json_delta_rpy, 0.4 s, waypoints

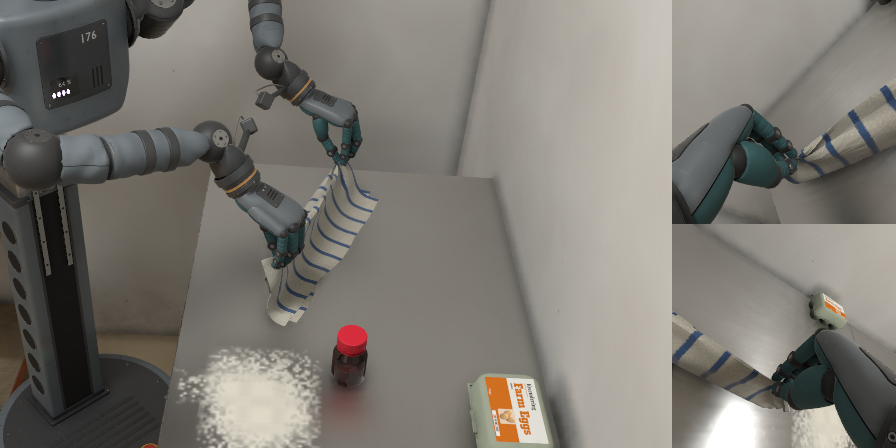R 486 120 113, 5 3 -100, 89 46 6, 0, tips 14 38 125, 21 50 125, 4 47 126, -12 47 121, -27 49 109. L 332 416 91, 25 14 -96, -85 -44 -29, 0, tips 15 -36 125, 22 -49 125, 4 -49 125, -12 -47 122, -28 -49 109. Camera 1247 -625 1010, -52 59 -61, 71 70 8

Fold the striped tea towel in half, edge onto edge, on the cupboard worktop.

{"right": {"position": {"x": 0.8, "y": -0.4, "z": -0.1}, "rotation": {"roll": -0.8, "pitch": 1.4, "yaw": -1.9}, "thumb": {"thumb_x": 2.1, "thumb_y": 17.7, "thumb_z": -6.2}, "index": {"index_x": -0.5, "index_y": -10.9, "index_z": -4.3}, "middle": {"middle_x": 0.5, "middle_y": -4.7, "middle_z": -2.4}, "ring": {"ring_x": 0.0, "ring_y": -0.2, "ring_z": -0.1}, "little": {"little_x": 0.2, "little_y": 0.5, "little_z": 0.0}}, "left": {"position": {"x": 9.3, "y": 4.3, "z": 10.8}, "rotation": {"roll": 7.7, "pitch": -15.1, "yaw": -2.9}, "thumb": {"thumb_x": 1.4, "thumb_y": -16.8, "thumb_z": -5.7}, "index": {"index_x": -1.9, "index_y": 9.8, "index_z": -3.7}, "middle": {"middle_x": 0.2, "middle_y": 3.2, "middle_z": -1.5}, "ring": {"ring_x": 0.0, "ring_y": 0.1, "ring_z": 0.0}, "little": {"little_x": 0.5, "little_y": -0.6, "little_z": -0.1}}}
